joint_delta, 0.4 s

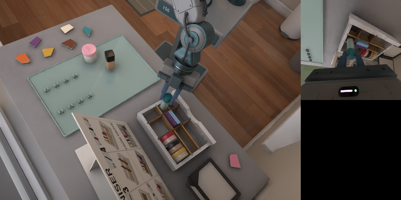R joints 21 49 61 113 -81 45 75, 566 208 125, 37 7 -93, -20 98 0, 25. Torso joints 531. Camera 904 291 721, -44 -18 -88, -60 78 14

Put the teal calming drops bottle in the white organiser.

R492508486502484492514476
